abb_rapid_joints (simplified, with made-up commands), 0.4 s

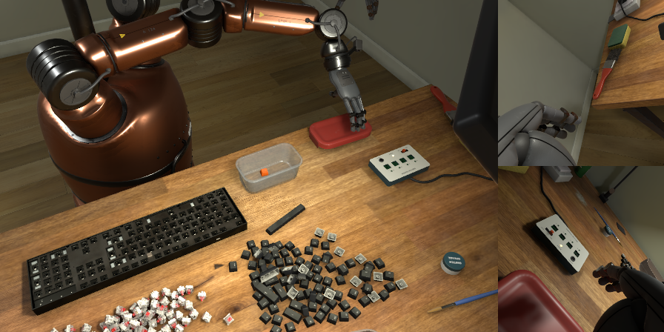R joints -51 99 -86 43 38 70 72, 616 64 78, -1 0 -100, 59 -80 0, 81, tips 13 -30 90, 17 109 91, 3 110 91, -10 109 89. L joints 4 29 -16 84 3 27 -23, 594 337 203, 0 0 -100, -100 0 0, 81, tips 13 10 103, 18 -89 104, 3 -89 105, -11 -90 102. Torso joints 18. Camera 580 -796 770, -16 66 -73, 97 24 0
T_ROB_R: MoveAbsJ [-51.3,98.6,-86.0,43.3,37.8,69.9,71.7], v10, fine, tool0;
T_ROB_R: g_MoveTo 80.6;
T_ROB_R: Set_thumb [12.6,-30.5,89.6];
T_ROB_R: Set_index [17.4,109.3,90.7];
T_ROB_R: Set_middle [3.2,109.8,91.4];
T_ROB_R: Set_ring [-10.4,109.1,88.9];
T_ROB_L: MoveAbsJ [3.6,29.0,-15.9,84.1,2.6,26.8,-23.3], v10, fine, tool0;
T_ROB_L: g_MoveTo 80.6;
T_ROB_L: Set_thumb [12.6,10.3,103.3];
T_ROB_L: Set_index [17.8,-89.0,104.3];
T_ROB_L: Set_middle [3.4,-89.5,105.3];
T_ROB_L: Set_ring [-10.6,-90.1,102.1];
Set_torso [18.0];

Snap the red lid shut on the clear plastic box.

T_ROB_R: MoveAbsJ [-50.1,101.6,-84.6,42.3,38.2,67.2,74.3], v100, fine, tool0;
T_ROB_R: Set_thumb [12.6,-25.0,94.3];
T_ROB_R: Set_index [17.7,100.0,97.5];
T_ROB_R: Set_middle [3.2,100.9,99.1];
T_ROB_R: Set_ring [-10.2,101.0,95.0];
